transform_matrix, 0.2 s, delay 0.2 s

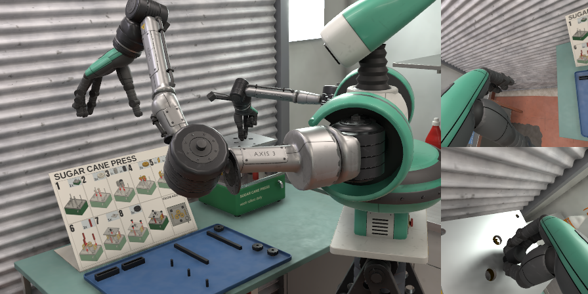R 493 -643 260, 1 -7 -100, 13 -99 7, 7, tips 15 31 124, 26 55 126, 6 52 125, -10 43 56, -22 42 51. L 505 206 526, 0 0 -100, -100 0 0, 96, tips 15 12 123, 21 -106 124, 4 -106 125, -13 -107 122, -28 -104 102. Base. Camera -77 1163 739, 33 -91 -26, -94 -33 -4
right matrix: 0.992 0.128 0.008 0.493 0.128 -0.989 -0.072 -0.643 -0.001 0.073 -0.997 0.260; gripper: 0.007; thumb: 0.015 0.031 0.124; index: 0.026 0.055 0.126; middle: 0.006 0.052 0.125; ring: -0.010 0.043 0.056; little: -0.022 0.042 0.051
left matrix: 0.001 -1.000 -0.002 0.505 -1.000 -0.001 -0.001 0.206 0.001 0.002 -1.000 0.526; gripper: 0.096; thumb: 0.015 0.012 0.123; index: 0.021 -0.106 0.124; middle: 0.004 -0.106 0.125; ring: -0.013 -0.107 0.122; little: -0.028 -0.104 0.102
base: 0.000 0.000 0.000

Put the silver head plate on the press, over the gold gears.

right matrix: 0.992 0.128 0.010 0.492 0.128 -0.989 -0.073 -0.643 0.000 0.074 -0.997 0.256; gripper: 0.000; thumb: 0.018 0.047 0.118; index: 0.022 0.043 0.121; middle: 0.006 0.047 0.122; ring: -0.011 0.043 0.056; little: -0.021 0.042 0.051
left matrix: 0.001 -1.000 -0.001 0.505 -1.000 -0.001 -0.002 0.207 0.002 0.001 -1.000 0.526
